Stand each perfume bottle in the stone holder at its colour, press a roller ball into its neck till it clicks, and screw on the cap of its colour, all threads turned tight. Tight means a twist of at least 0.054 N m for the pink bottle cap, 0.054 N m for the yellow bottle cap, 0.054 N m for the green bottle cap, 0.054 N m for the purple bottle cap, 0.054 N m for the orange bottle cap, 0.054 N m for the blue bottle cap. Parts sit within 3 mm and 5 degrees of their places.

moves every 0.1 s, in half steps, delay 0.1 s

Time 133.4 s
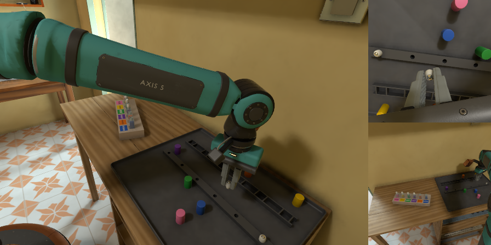C531 R528599346500600499416500554014

R408468608
R406478610
R407484611
R405490611
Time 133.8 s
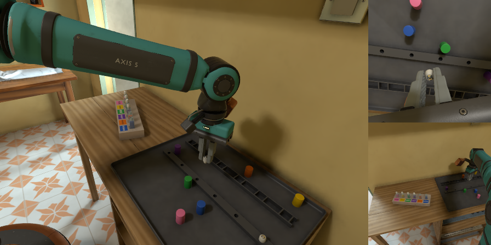C531 R514593363500600499416500554014

R406492612
R405496611
R406496612
R405498611
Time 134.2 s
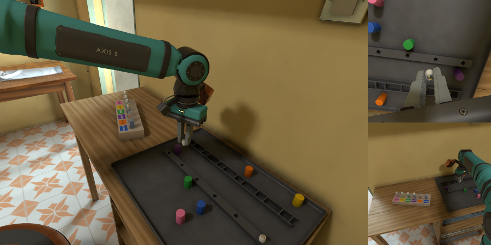C531 R499592381500600499416500554014

R406496612
R406498610
R407498611
R407498611
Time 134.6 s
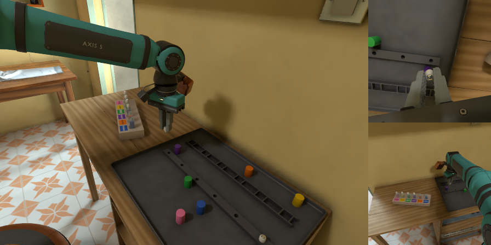C531 R484592398500600499416501554014

R406498612
R405496611
R405498611
R406498610
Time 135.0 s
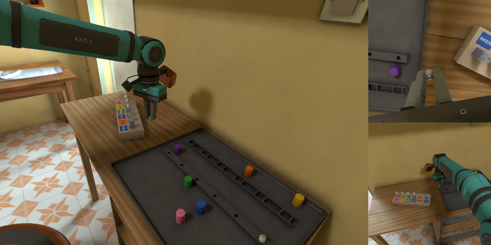C531 R469592416500600499416501554014

R407498611
R410498609
R415500602
R430510582
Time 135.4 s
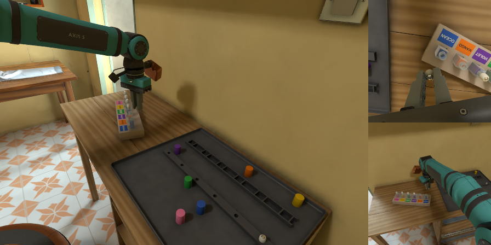C531 R454592434500600499416501554014

R450520559
R472520533
hold
R495504504
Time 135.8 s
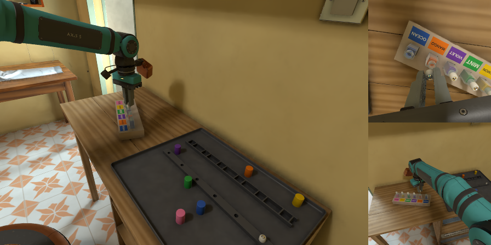C531 R445595445500600499416500554014

hold
hold
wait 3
R502498496
hold
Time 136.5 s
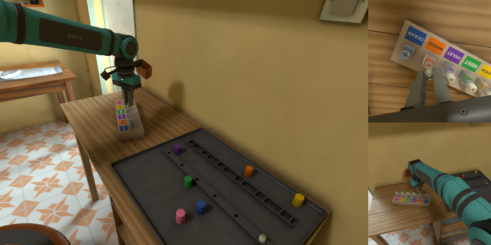C531 R444596446500600500416500554014

hold
hold
R499498498
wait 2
R499512498
R499524498
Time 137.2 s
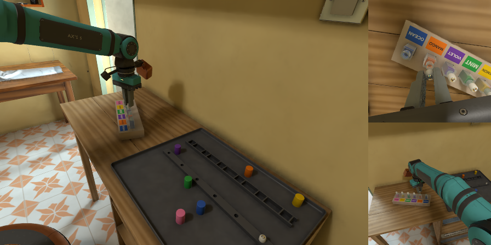C531 R445596445500600500416500554014

R499528498
R499522498
R499514498
R499510498
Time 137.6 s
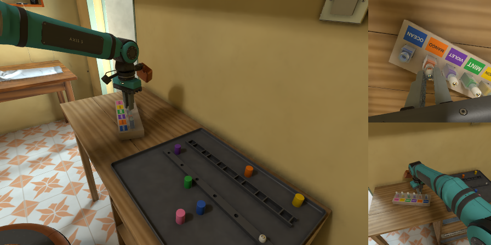C531 R445600445500600500416500554014

R499506498
hold
hold
hold
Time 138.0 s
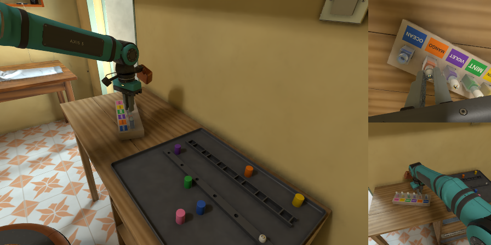C531 R445601446500600500416500554014

R500502497
R500506497502500499510
R500506497502500499507
hold
hold
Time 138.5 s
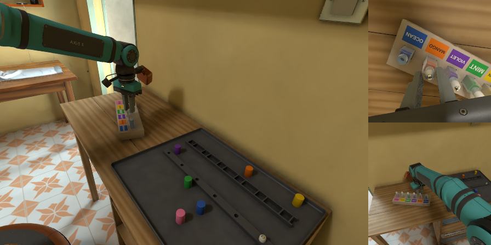C531 R445603445500600500416500554021

R500498500
hold
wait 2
R499484498
R499472498
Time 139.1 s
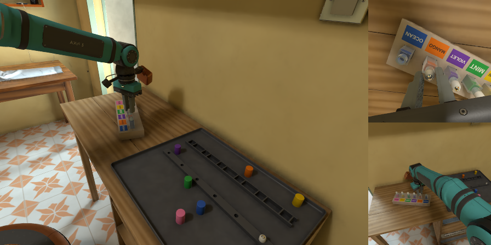C531 R445603446500600500416500554021

R499470498
R499476498
hold
hold
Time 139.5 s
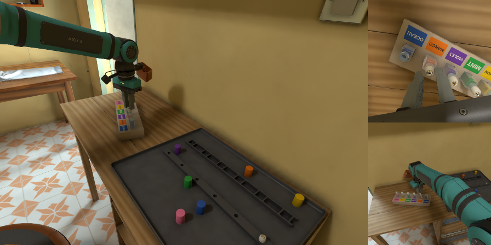C531 R445599446500600500416500554021

hold
R499498498500500500479
hold
hold
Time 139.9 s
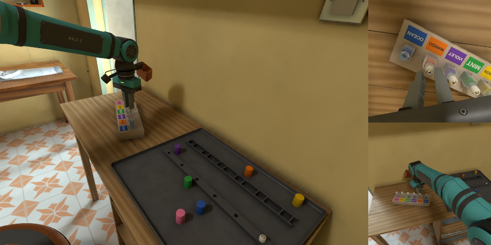C531 R445598446500600500416500554006

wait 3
R499508498
R499520498
R499532498
R500540497
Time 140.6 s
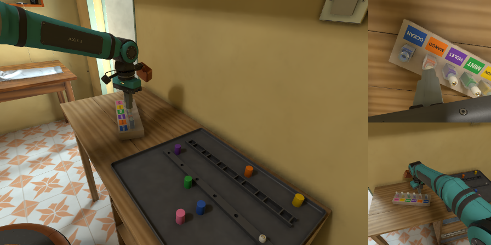C531 R445599446500600500416500554000

R500544497
R499544498
R499544498
hold
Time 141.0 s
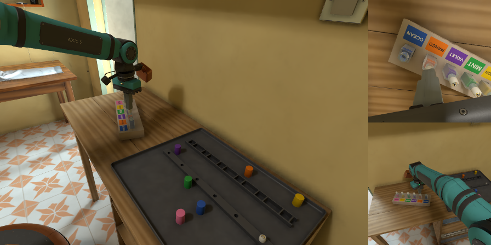C531 R445600446501600501416500554000

hold
R499520498
R499494498
R502456496
R507420487
R529416453
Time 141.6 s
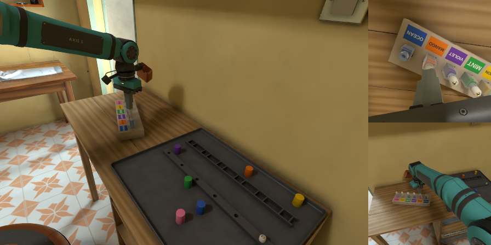C531 R445599446500600500416500554000

R557442421
R581476396
R590490386500500500531
R592496382
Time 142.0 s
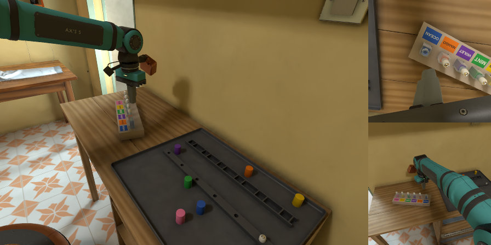C531 R452589436500600500416500554000

R594496380
R594498380
R595498382
R594498380
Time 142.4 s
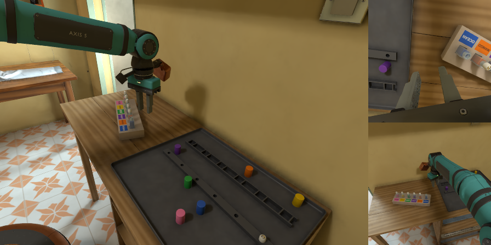C531 R467588418500600501416499554031

R595498382
R594498380
R595498382
R594498380
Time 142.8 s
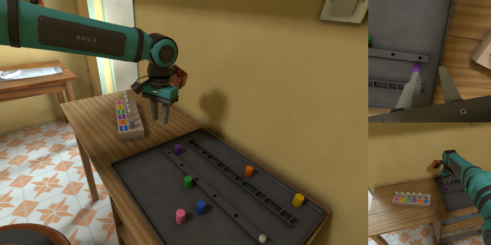C531 R483588399500600501416499554031

R594498380
R594498380
R594498380
R594498380
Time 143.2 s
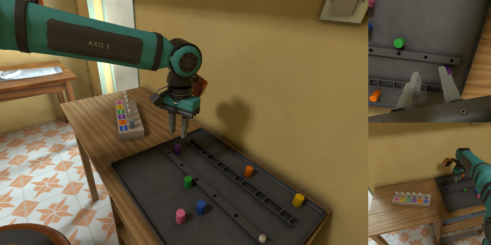C531 R498588381500600501416499554031

R595500382
R595502382
R593504383
R592506382
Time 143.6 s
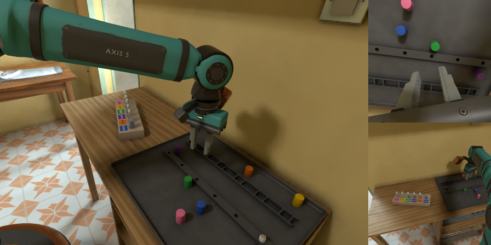C531 R514589362500600501416499554031

R590510383
R590516383
R590526386
R587538388
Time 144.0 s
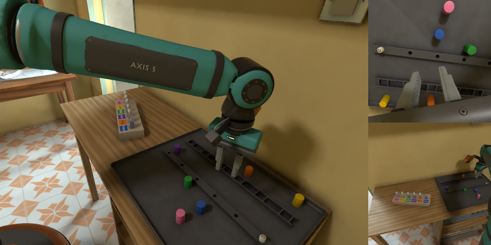C531 R529590343500600501416499554031

R584552394
R574570407
R559586424
R538590449
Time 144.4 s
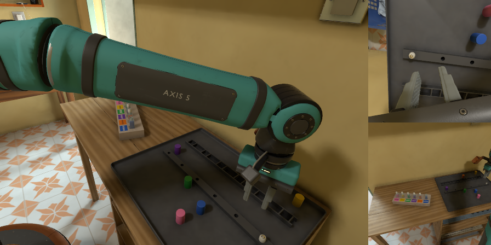C531 R543598326500600501416499554031

R520580471
R507554487
hold
hold
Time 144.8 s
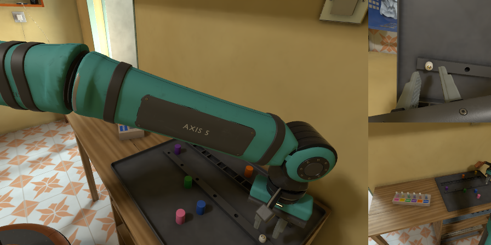C531 R548612320500600500416500554031

hold
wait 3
R497496503
R495496504
hold
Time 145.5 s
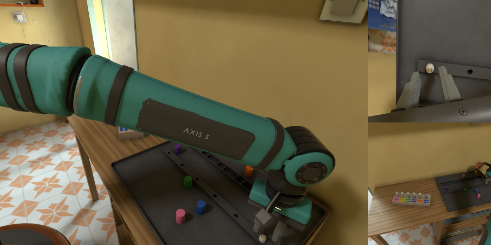C531 R548613319500600500416500554031

R497496503
hold
hold
R497516500
R497532500
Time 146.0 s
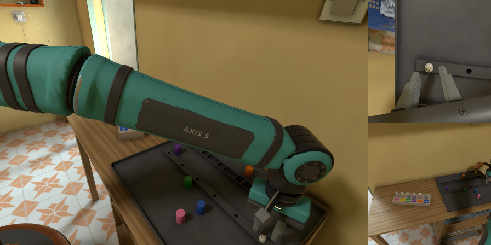C531 R548613320500600500416500554031

R497540500
R500534500
R498520501
hold
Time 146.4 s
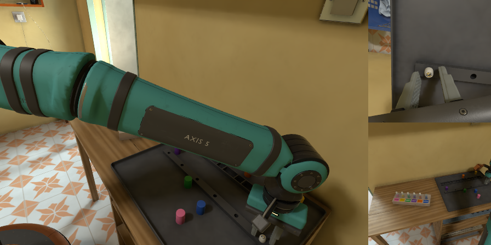C531 R548619320500600500416500554031

R497500500
R497496500500500500479
hold
hold
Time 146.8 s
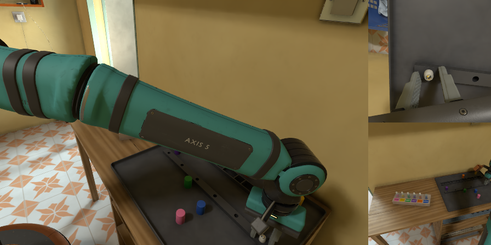C531 R548620320500600500416500554023

R497496500500500500494
hold
hold
R498498501500500500504
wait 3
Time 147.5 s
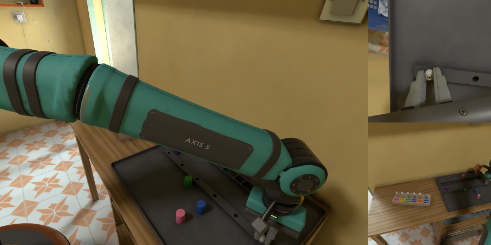C531 R548620320500600500416500554014

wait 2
R497474500
R497448503
R487412513
R474394529
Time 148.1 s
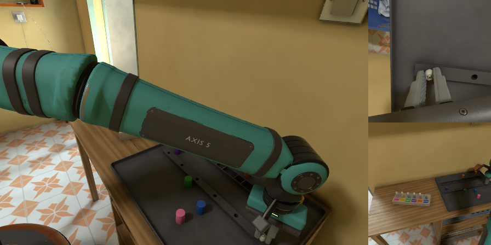C531 R548618320500600500416499554014

R450392553
R432404575
R416424594
R408444606
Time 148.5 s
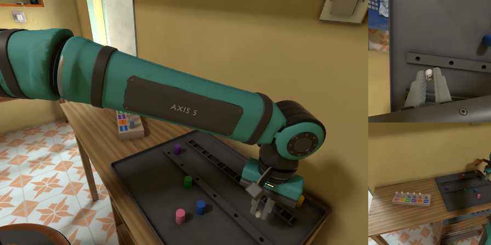C531 R543602327500600500416500554014

R403460609
R400472612500500500500
R399478613
R397484614
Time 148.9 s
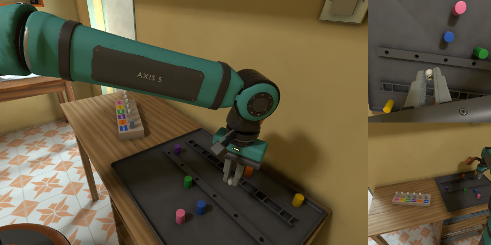C531 R528594344500600500416500554014

R397490614
R397494614
R398496616
R398496616
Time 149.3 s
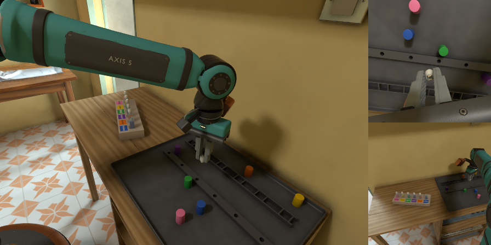C531 R511593362500600499416501553014

R398498616
R397498614
R400498615
R399498613
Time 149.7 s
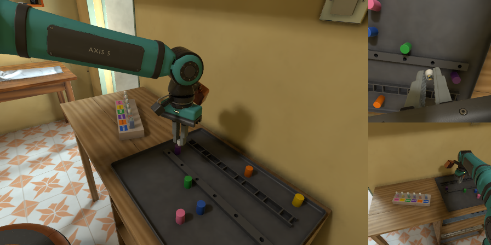C531 R495593380500600499415501553014

R400498615
R397498614
R398496616
R398496616
